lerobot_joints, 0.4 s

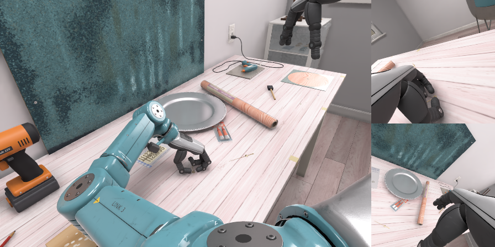R joints 140 22 -83 94 87 -96 71, 543 -58 1102, 0 0 -100, 100 0 0, 96, tips 15 -12 123, 21 106 124, 4 106 125. L joints 76 38 -58 73 101 -83 -60, 558 190 745, -17 -2 -99, 0 100 -2, 4, tips 18 -33 106, 18 -61 108, 6 -43 74. Torso joints 148. Camera 57 296 1254, 83 -14 -54, -19 -98 -3
{"right_j1.pos": 139.7, "right_j2.pos": 21.9, "right_j3.pos": -82.7, "right_j4.pos": 93.7, "right_j5.pos": 86.7, "right_j6.pos": -96.0, "right_j7.pos": 71.4, "right_grip.pos": 100, "right_thumb_x.pos": 15.0, "right_thumb_y.pos": -12.0, "right_thumb_z.pos": 123.1, "right_index_x.pos": 21.2, "right_index_y.pos": 105.6, "right_index_z.pos": 124.3, "right_middle_x.pos": 4.0, "right_middle_y.pos": 106.3, "right_middle_z.pos": 125.3, "left_j1.pos": 75.7, "left_j2.pos": 37.7, "left_j3.pos": -57.8, "left_j4.pos": 73.5, "left_j5.pos": 101.3, "left_j6.pos": -83.3, "left_j7.pos": -60.1, "left_grip.pos": 4, "left_thumb_x.pos": 17.8, "left_thumb_y.pos": -33.3, "left_thumb_z.pos": 105.7, "left_index_x.pos": 18.2, "left_index_y.pos": -61.4, "left_index_z.pos": 107.7, "left_middle_x.pos": 5.9, "left_middle_y.pos": -43.4, "left_middle_z.pos": 73.9, "t1.pos": 148.0}

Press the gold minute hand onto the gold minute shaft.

{"right_j1.pos": 139.7, "right_j2.pos": 21.8, "right_j3.pos": -82.7, "right_j4.pos": 93.6, "right_j5.pos": 86.7, "right_j6.pos": -96.0, "right_j7.pos": 71.3, "right_grip.pos": 100, "right_thumb_x.pos": 15.0, "right_thumb_y.pos": -12.0, "right_thumb_z.pos": 123.1, "right_index_x.pos": 21.2, "right_index_y.pos": 105.6, "right_index_z.pos": 124.3, "right_middle_x.pos": 4.0, "right_middle_y.pos": 106.3, "right_middle_z.pos": 125.3, "left_j1.pos": 75.6, "left_j2.pos": 37.6, "left_j3.pos": -57.9, "left_j4.pos": 73.2, "left_j5.pos": 101.2, "left_j6.pos": -83.2, "left_j7.pos": -60.3, "left_grip.pos": 0, "left_thumb_x.pos": 17.8, "left_thumb_y.pos": -37.3, "left_thumb_z.pos": 106.6, "left_index_x.pos": 19.3, "left_index_y.pos": -52.9, "left_index_z.pos": 107.8, "left_middle_x.pos": 5.8, "left_middle_y.pos": -43.7, "left_middle_z.pos": 73.6, "t1.pos": 147.9}
